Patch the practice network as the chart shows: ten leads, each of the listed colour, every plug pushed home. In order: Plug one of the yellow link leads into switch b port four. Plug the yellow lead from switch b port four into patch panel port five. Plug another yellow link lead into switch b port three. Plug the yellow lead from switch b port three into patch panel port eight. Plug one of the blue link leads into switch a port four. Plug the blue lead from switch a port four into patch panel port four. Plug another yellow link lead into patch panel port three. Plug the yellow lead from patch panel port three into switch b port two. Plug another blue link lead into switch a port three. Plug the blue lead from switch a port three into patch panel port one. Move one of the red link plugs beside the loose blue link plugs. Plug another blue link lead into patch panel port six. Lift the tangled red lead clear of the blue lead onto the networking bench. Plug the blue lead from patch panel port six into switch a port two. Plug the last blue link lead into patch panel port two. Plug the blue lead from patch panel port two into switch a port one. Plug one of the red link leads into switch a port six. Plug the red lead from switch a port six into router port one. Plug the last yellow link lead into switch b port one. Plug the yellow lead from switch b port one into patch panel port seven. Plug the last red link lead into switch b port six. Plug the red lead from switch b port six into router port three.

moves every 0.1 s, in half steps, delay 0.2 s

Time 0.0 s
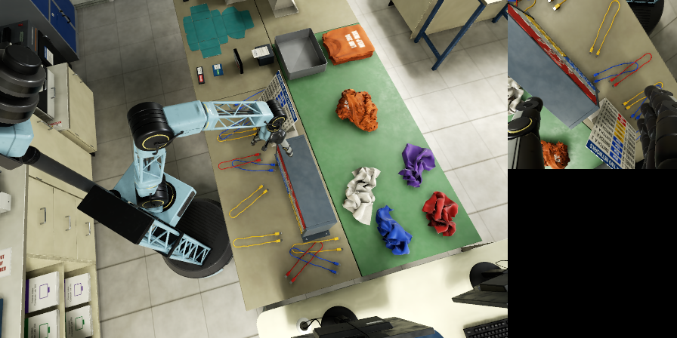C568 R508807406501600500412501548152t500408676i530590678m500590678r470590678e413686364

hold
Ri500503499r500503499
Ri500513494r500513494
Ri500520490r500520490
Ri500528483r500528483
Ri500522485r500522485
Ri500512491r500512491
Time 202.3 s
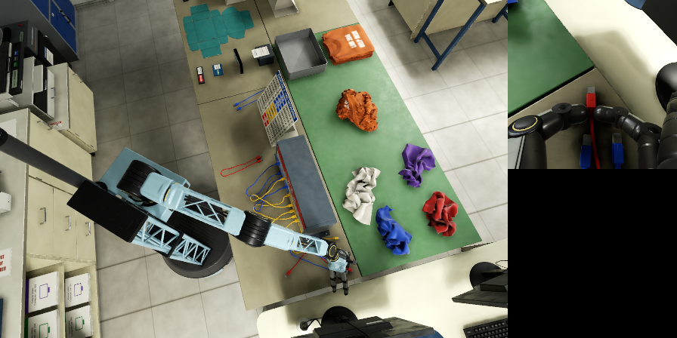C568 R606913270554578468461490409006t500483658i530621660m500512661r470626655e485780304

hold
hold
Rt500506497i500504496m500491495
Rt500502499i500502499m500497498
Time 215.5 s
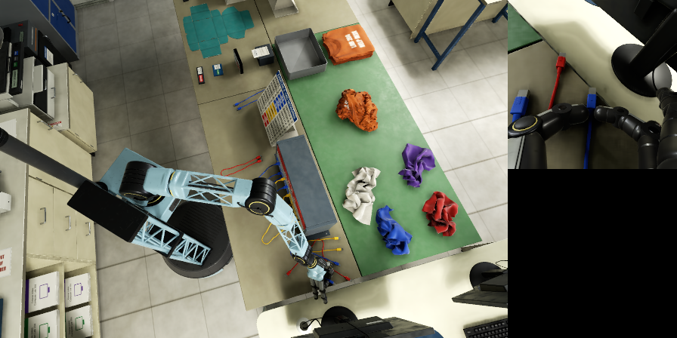C568 R579913256555570454448485416006t500483658i530602673m500512660r470604673e494769333

R476442516t500510493i500495502m500484491r500501499
R483458510t500509494m500487492
Rt500510493i500497501m500484491r500503498
Rt500512492m500482489
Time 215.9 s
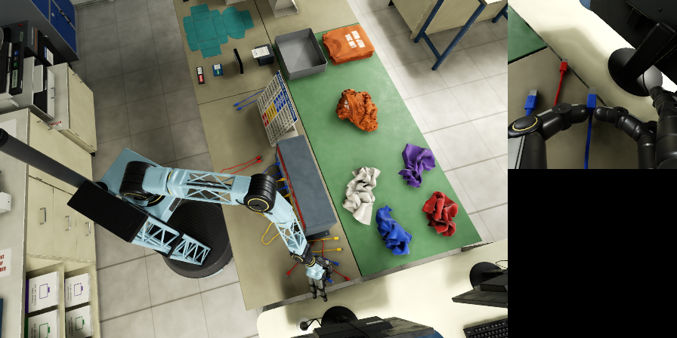C568 R576904258555570454448486416006t500483658i530596676m500512660r470604673e493759334

Rt500509494i500498501m500486492
Rt500508495m500488493
Ri500501500r500505497
Ri500501499
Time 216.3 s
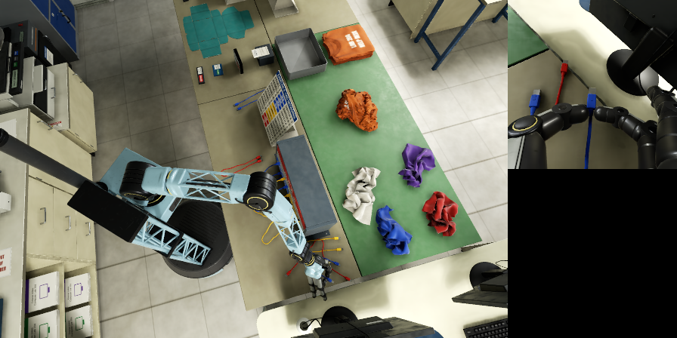C568 R575902259555570454448485416006t500483658i530593677m500512660r470603674e493757334

R499498498
hold
hold
hold
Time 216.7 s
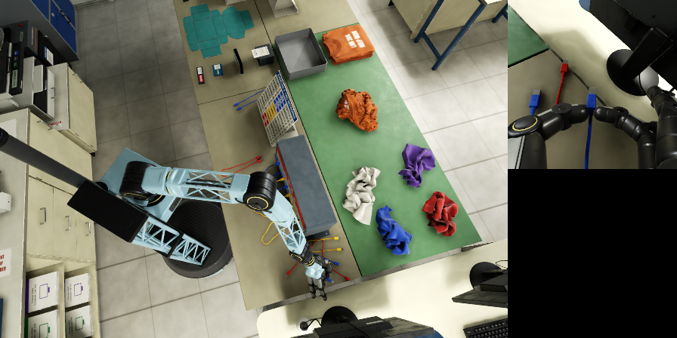C568 R575902259555570454448485416006t500483658i530593677m500512660r470607671e493757334

Ri500508497r500506496
Ri500516492
Ri500516491r500506496
Ri500515490r500506496
Ri500515489r500506495
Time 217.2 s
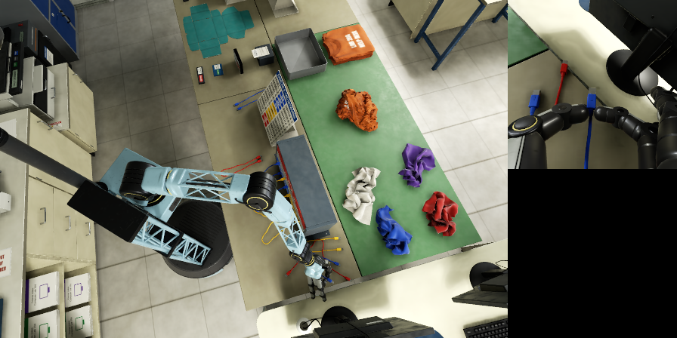C568 R575902258555570454448485416006t500483658i530601674m500512660r470611668e493757334

Ri500513490r500506495
Ri500510493r500506495
Ri500506495
hold
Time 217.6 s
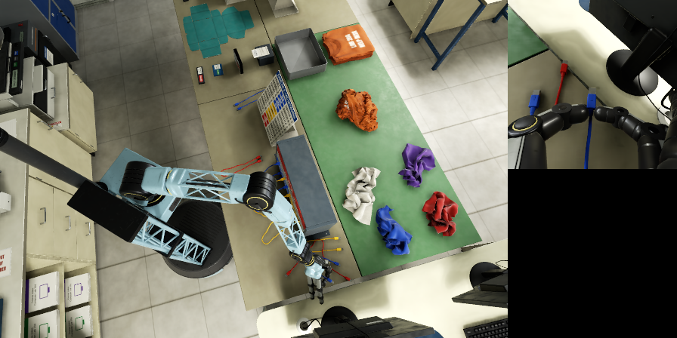C568 R575902258555570454448485416006t500483658i530621660m500512660r470615665e493757334

hold
R473488508505498496500
R444474518510496493500e481434451
R418458523514494491500e469408429
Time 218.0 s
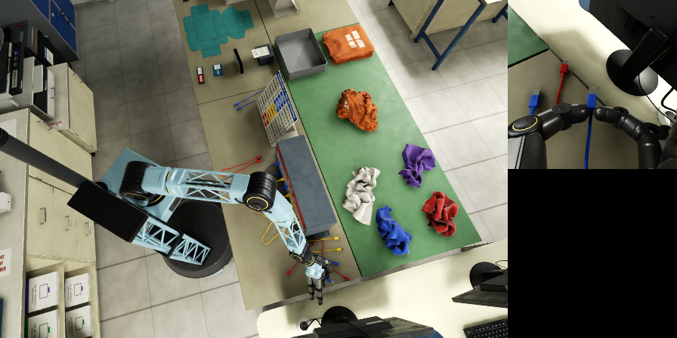C568 R575902258555570454448485416006t500483658i530625656m500512660r470618663e493757334

R408454535516490492500e457402414
R406452544516484492500e450404413
R408452554514480493500e451412428
R417454568512476497500e456428444
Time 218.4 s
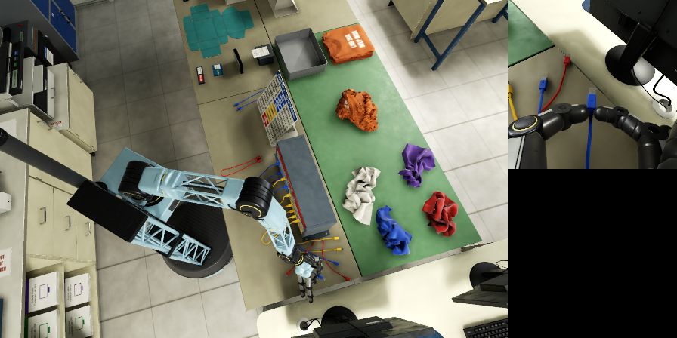C568 R559894264561570463452496412006t500483658i530625656m500512660r470618663e485736319

R425458580508472498500
R432460585504468500500
R434462589502466499500
R437464592502466499500
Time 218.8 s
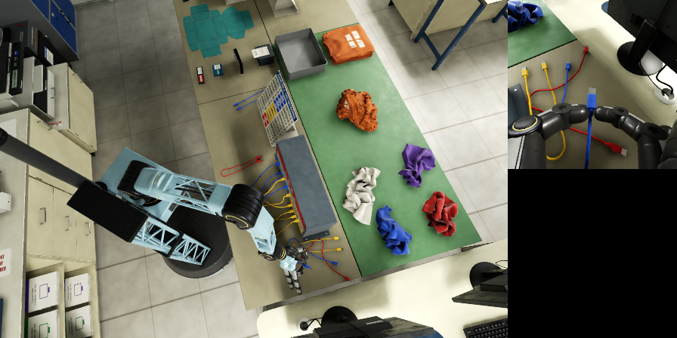C568 R544886276567570476465501406006t500483658i530625656m500512660r470618663e479725312

R441468594503468501500
R448476600503470501500
R455484605503474501500e498478529
R462492611503478501500
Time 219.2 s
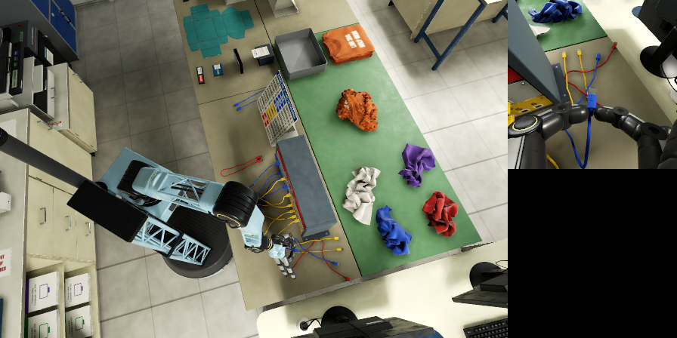C568 R530878297570571493489502401006t500483658i530625656m500512660r470618663e474714313

R469496612501480502500
R471502611501482502500
R471506611501482502500
R473512612501482502500
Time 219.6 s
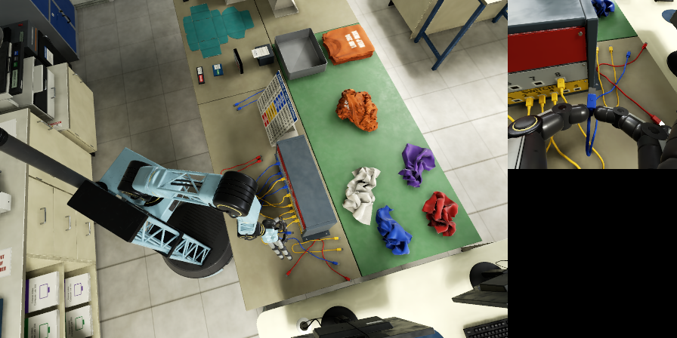C568 R523877317570571503503502400006t500483658i530625656m500512660r470618663e476713320

R481518611500482500500
R492534601502484499500
R506546588502484499500
R521544563501488502500e525542539
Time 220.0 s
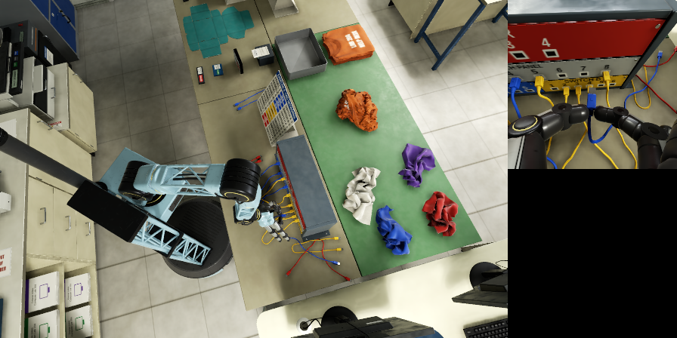C568 R517880342569572513516502401006t500483658i530625656m500512660r470618663e481717334

R530528541
R525512519
R509504505
R500500500
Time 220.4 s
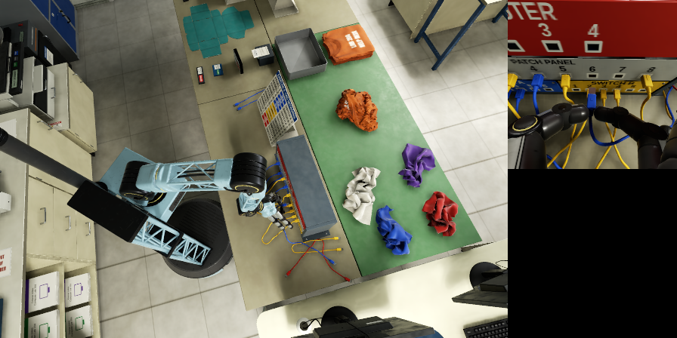C568 R522888354567572517523502403006t500483658i530625656m500512660r470618663e485723340

hold
hold
hold
hold
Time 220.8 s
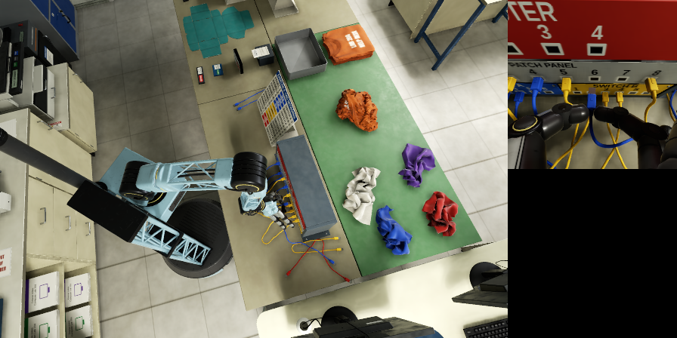C568 R522888354567572517523502403006t500483658i530625656m500512660r470618663e485723340

hold
hold
hold
R513498498497500499500
R521496497493500499500
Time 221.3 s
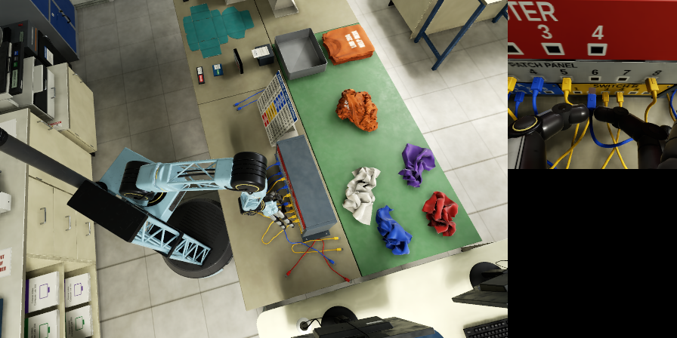C568 R522888354567572517523502403006t500483658i530625656m500512660r470618663e485723340

R519496498
R507498501497500499500
hold
R499500498
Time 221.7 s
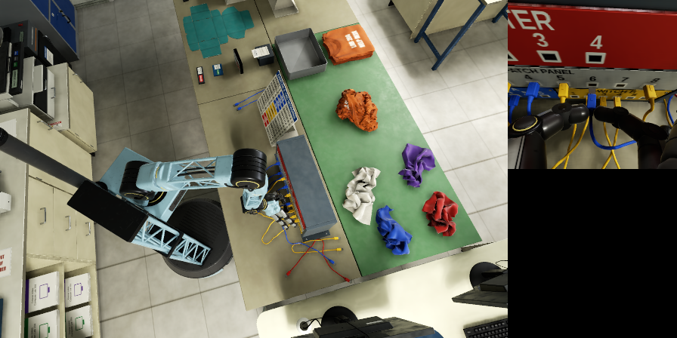C568 R526887354568572515523499403006t500483658i530625656m500512660r470618663e485722343

hold
hold
hold
hold
hold
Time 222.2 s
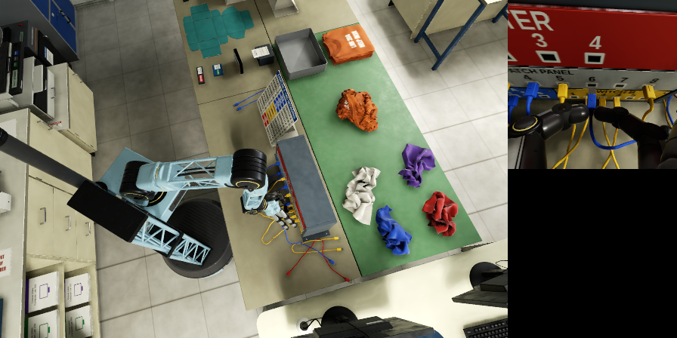C568 R526887354568572515523499403006t500483658i530625656m500512660r470618663e485723343

hold
R503500501497500499500
R506502504496500500500
R507502506
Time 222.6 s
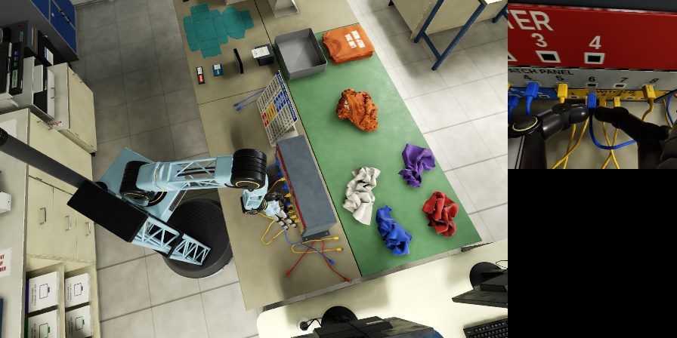C568 R526887354568572515523499403006t500483658i530625656m500512660r470618663e485723343

R506500504
R507500501499500498500
R507500501
hold
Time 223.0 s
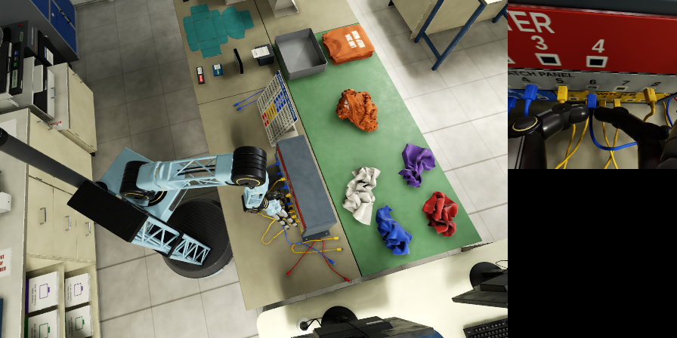C568 R527888355568572514523497403006t500483658i530625656m500512660r470618663e485723345

hold
hold
hold
R505500502501500497500
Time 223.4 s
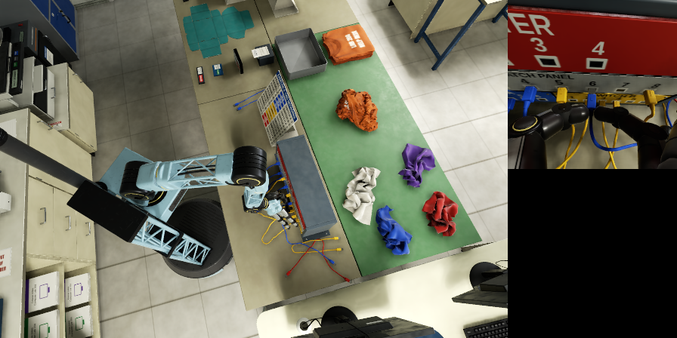C568 R528888355568572514523497403006t500483658i530625656m500512660r470618663e485723345

R507500501502500495500
R510500502501500493500
R512502503501500493500
R513502505503500492500
R512502503503500492500
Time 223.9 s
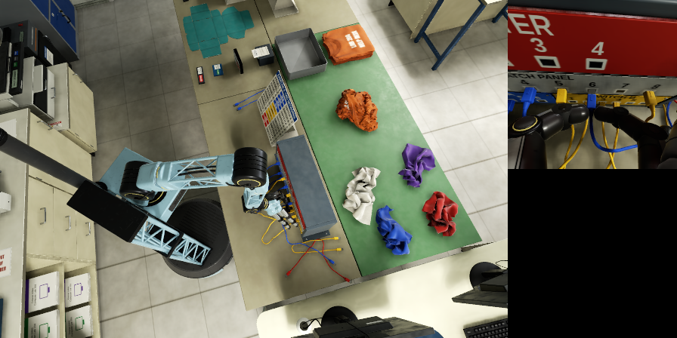C568 R528888355570570514523497403006t500483658i530625656m500513660r470618663e486725345

hold
hold
hold
R503500501t500504498m500493497
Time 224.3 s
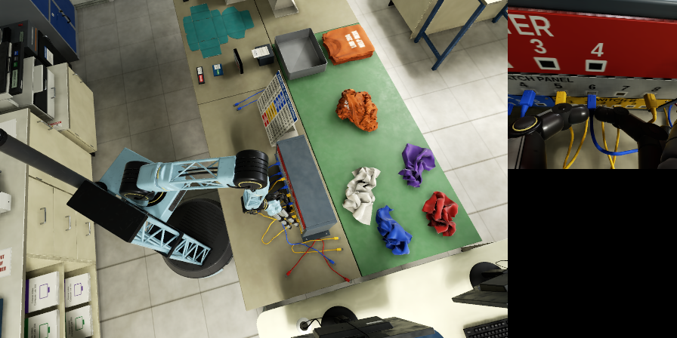C568 R529888355573566515523497403006t500483658i530625656m500513660r470618663e487727344

R497500499t500499500m500499500r500501500
Rm500501500
R496500500502502499500t500499500
R496500500506502499500t500498500m500502500r500500501
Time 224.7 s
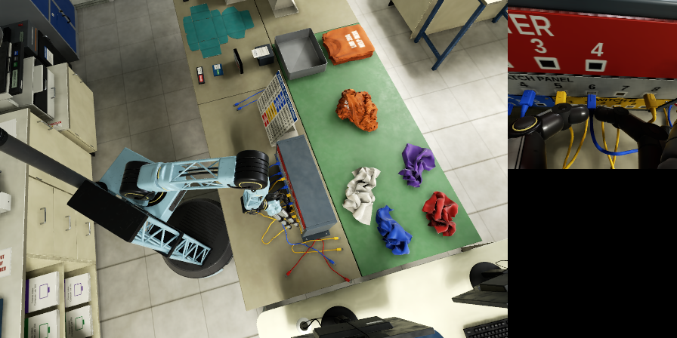C568 R529888355573566515523497403007t500483658i530625656m500513660r470618663e487727344

R493502499510502498500t500497500m500503500
R492502497515504495500t500494500m500507500r500502499
R490504498520504495500t500496500r500504497
R492502497520504495500i500500501r500505496
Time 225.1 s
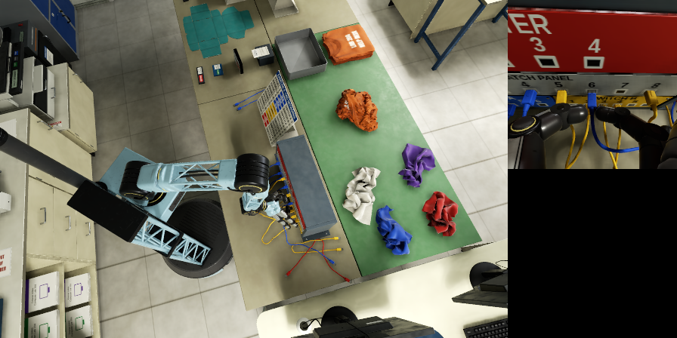C568 R528888355575564518521503402013t500480658i530625656m500516660r470619662e487729339

R492502497515502495500r500504496
R496500500507502497500
Rr500502498
hold
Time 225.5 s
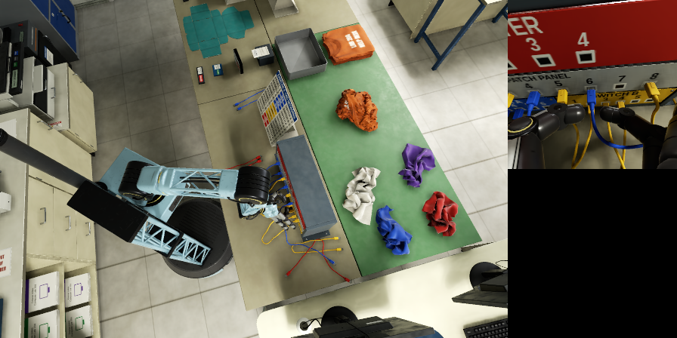C568 R527889354577560522519512403020t500477658i530625656m500521660r470623659e487733332

hold
hold
hold
Rt500504500m500496500
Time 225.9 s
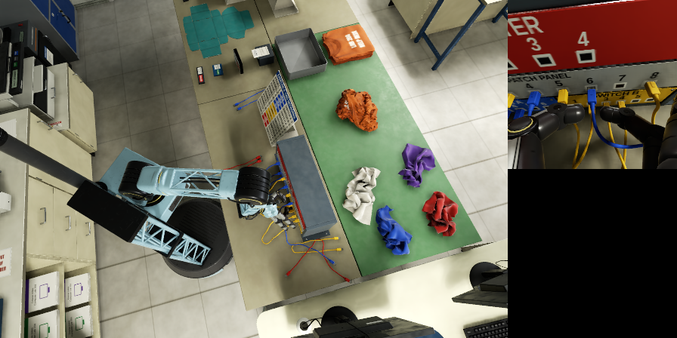C568 R527889354577560522518512402020t500477658i530624658m500521660r470625657e487733332

Rt500505500m500495500
Rt500505500m500495500
Rt500504500m500495500
Rt500503500
Rt500500499m500497499
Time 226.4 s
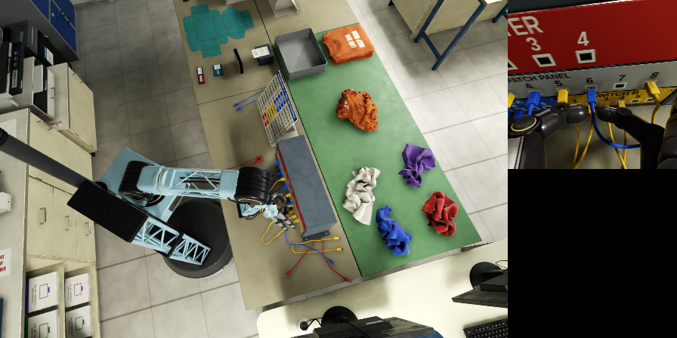C568 R527889354577560522518512402010t500482658i530624658m500515660r470625657e487733332

Rt500505497i500498502m500490495r500495504
Rt500502500i500501499m500499500r500501500
R503500501t500502499i500499500m500496498r500499501
R508500503t500500501i500502498m500505502r500503498
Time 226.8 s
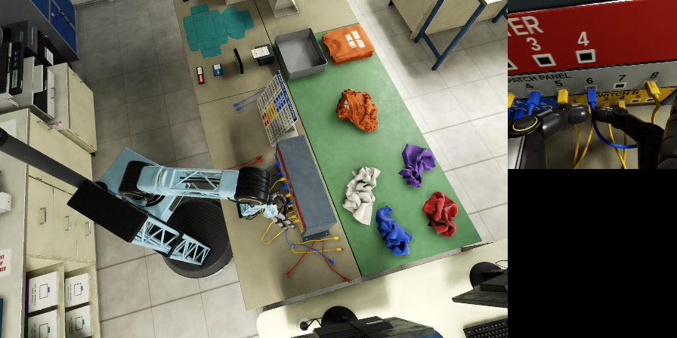C568 R527889354577560522518512402001t500485656i530623659m500509658r470622659e487733332

R513502505i500503497
R515502504i500503497m500504502
R517502503t500499501i500505496m500501501
R521502503
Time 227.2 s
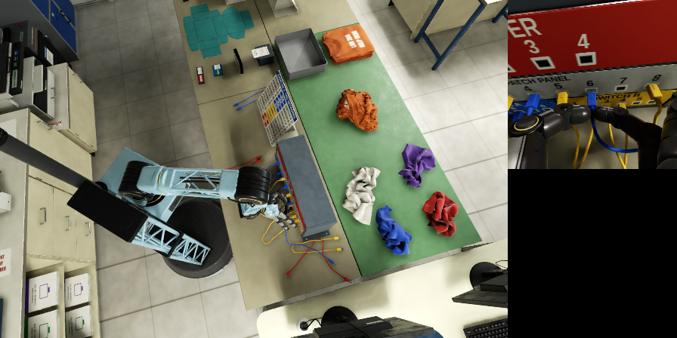C568 R528889355577560522518512402003t500486656i530621660m500513659r470625657e487733332

R522504505t500498503
Rt500499502i500502498m500499500r500499501
R516504506t500500501i500499501m500497499r500497503
Ri500497503r500495504
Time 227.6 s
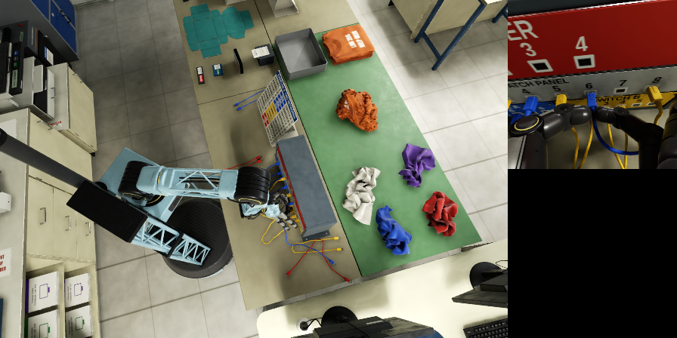C568 R530889355577559522518513402003t500486655i530623658m500513659r470625657e487733332

Ri500497503r500494505
Ri500497503m500497500
R507502501t500499502i500498501m500498501r500499501
R500500500t500495503i500502498m500503502r500502498
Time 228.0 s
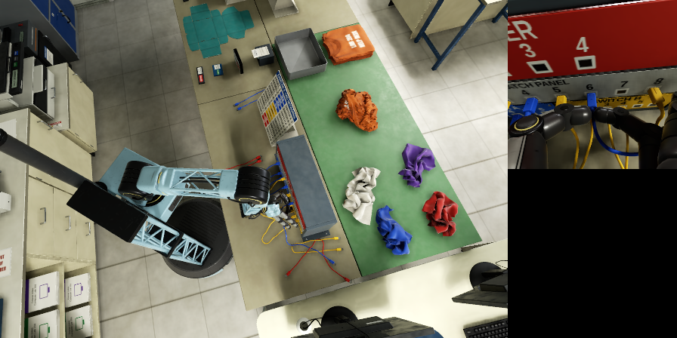C568 R530889355577560522518512402002t500487655i530619662m500512657r470619662e488734332

R497500499t500492503i500506495m500507502r500505495
R497500499t500491503i500506495m500509502r500506495
R488496497500502500500t500491503m500507502
R474488492i500501499
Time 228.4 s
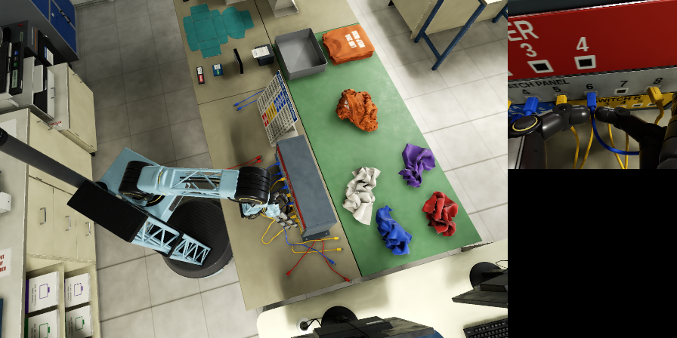C568 R529889355577559522518512402012t500482656i530624658m500517659r470623658e487733332

R453474480500506500500t500498500i500502498m500501500
R435458466500512500500e487464491
R429446454499524503500
R433438443497536504500
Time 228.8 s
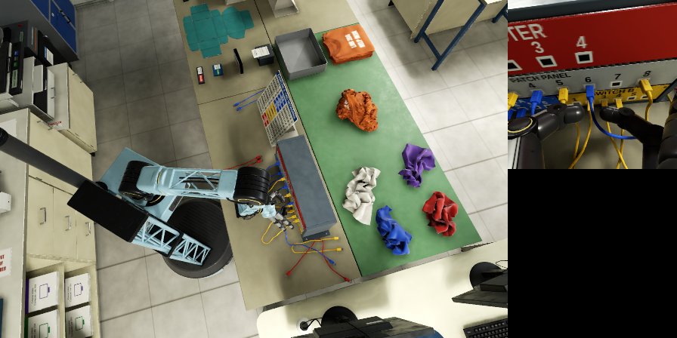C568 R521884351578560518514512402020t500477658i530623659m500520660r470625657e486729330

R441434435495546504500i500503497
R443432432495550504500
R446434428494554507500
R450436426494558507500
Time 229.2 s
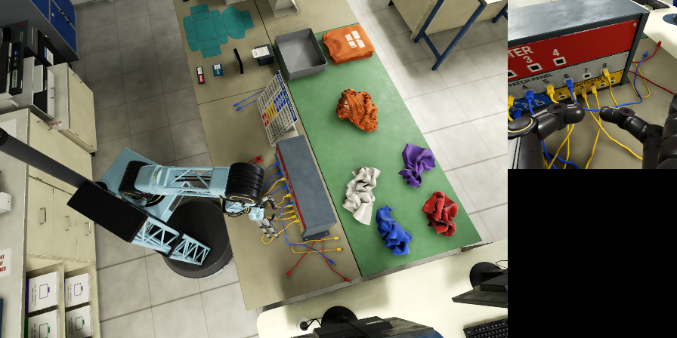C568 R508871338578562495485511402020t500477657i530622659m500520660r470625657e480716330

R462450425494562507500
R478470424497564508500
R494490427497566508500
R507502430498566510500
